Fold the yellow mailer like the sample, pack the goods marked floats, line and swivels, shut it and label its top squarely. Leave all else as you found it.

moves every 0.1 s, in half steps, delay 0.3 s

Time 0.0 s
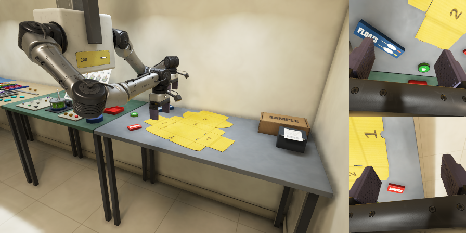C522 R483587469500600500456500410094e430549407 L495583569500600500456500410094e444567627

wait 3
R500502500e498494501 L500502500e496492500
Re496490502 Le491486500
Re495488503 Le488482499
Re495488503 Le488480499
Re495484503 Le487478500
Re494482505 Le487474500
Re494480505 Le486472498
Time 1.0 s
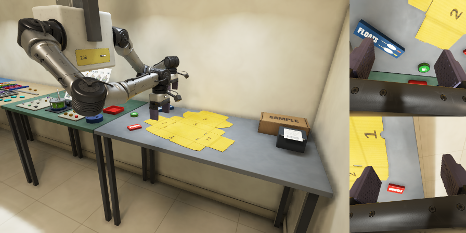C522 R483587468500600500456500410094e429547407 L495583570500600500456500410094e443564627

Re492478506 Le486470498
Re492476506 Le486468498
Re492474506 Le485468496
Re493474508 Le485468496
Re493476508 Le487466495
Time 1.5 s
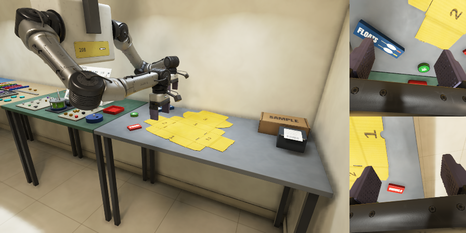C522 R483587469500600500456500410094e427542409 L495583569500600500456500410094e439557626

Re493474508 Le487466495
Re493474508 Le488466494
Re494474510 Le488468494
Re494474510 Le490468494
Re494474510 Le490468494
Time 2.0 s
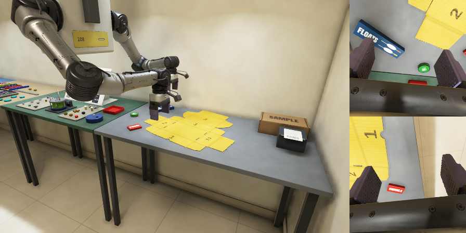C522 R483587469500600500456500410094e426535411 L494583569500600500456500410094e436548625

Re494474512 Le490468494
Re494474512 Le492470493
Re495476509 Le492474493
Re497482508 Le495478494
Re496486506 L500498500e496482497
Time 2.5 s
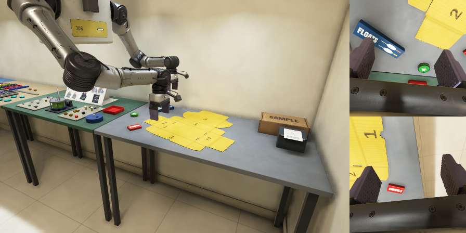C522 R483587469500600500456500410094e424528414 L495583569500600500456500410094e433539623

R500498500e497488504 Le496486497
Re499490503
hold
R500498500
hold
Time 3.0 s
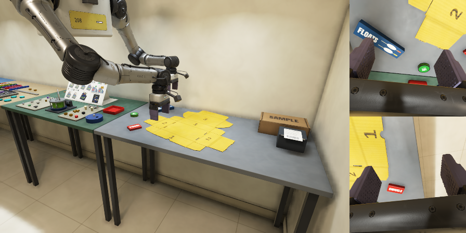C522 R483587469500600500456500410094e423523416 L495583569500600500456500410094e432533622

hold
hold
R500494500 L497496484
R500488500 L492492461
R501480497 L488488428
R501474497 L483482401
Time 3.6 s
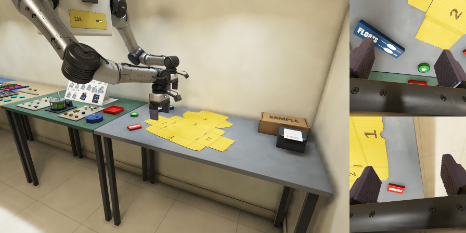C522 R483587469500600500456500410094e423522416 L494583569500600500456500410094e432533622

R501470497 L480480385
R500468500 L481480383
R498468501 L481480387
R498470501 L482480393
R500478500 L486486420
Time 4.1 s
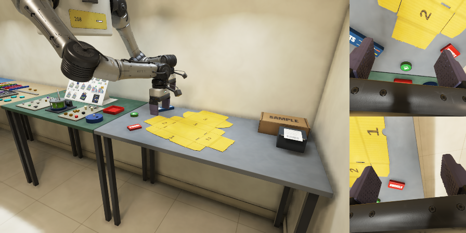C522 R483581468500600500456500410094e424521414 L490579546500600500456500410094e436541609

R501486502 L491490449
L496496478
hold
hold
R500500500
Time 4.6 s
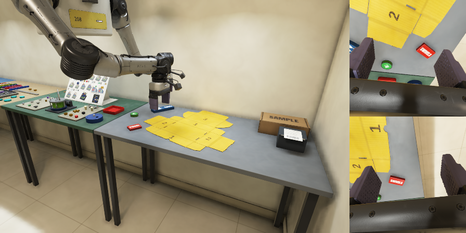C522 R483575469500600500456500410094e424518413 L486575524500600500456500410094e441548590

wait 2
B500500499
B500500496
B501500491
B502500486
B502500481
B502500476
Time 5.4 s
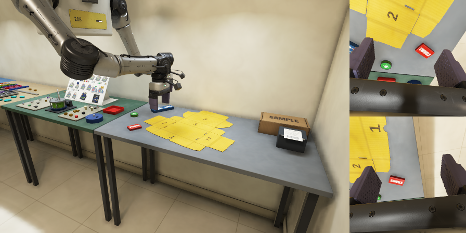C522 R483575468500600500455500411094e424518412 L486575523500600500455500411094e442548589

B503500471
B504501467
B504501463
B505500458
B506501454
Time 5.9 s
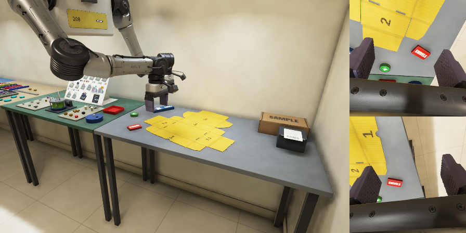C522 R480575460500600500448500414094e417518409 L487575514500600500448500414094e448548584

B506502450
B507501447
B508502443
B509503439
B510503435
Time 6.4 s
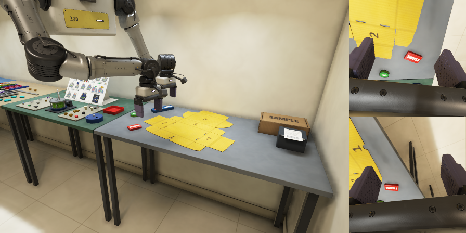C522 R473575443500600500435500424094e402518403 L489575496500600500435500424094e462548571

B511505432
B511506429
B512507427
B513508425
B513509422
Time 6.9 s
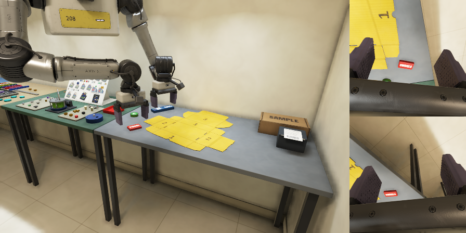C522 R459575422500600500419500441094e380518400 L487575469500600500419500441094e478548549

B513510420
B513511417
B513513417
B512515416
B511516414
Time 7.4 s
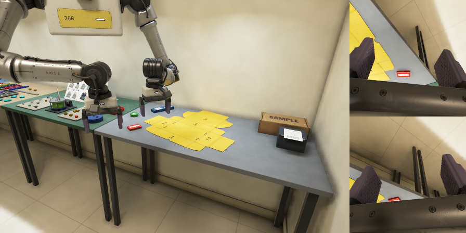C522 R438575402500600500406500467094e357518404 L479575440500600500405500467094e493548518

B511516414
B510517414
B509518413
B508518413
B506518414
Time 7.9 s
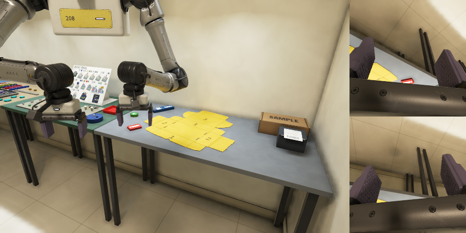C522 R412575391500600500400500499094e335518418 L463575413500600500400500499094e501548482

B504519415
B503519416
B502518417
B501517419
B500516420
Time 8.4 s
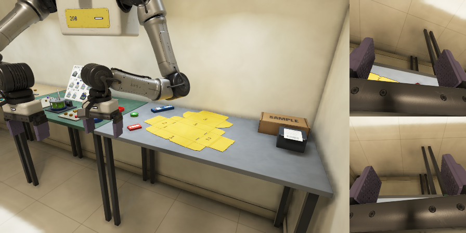C522 R385575390500600500405500531094e322518441 L440575395500600500405500531094e499548448

B499515423
B498514425
B498513427
B497512430
B496511433
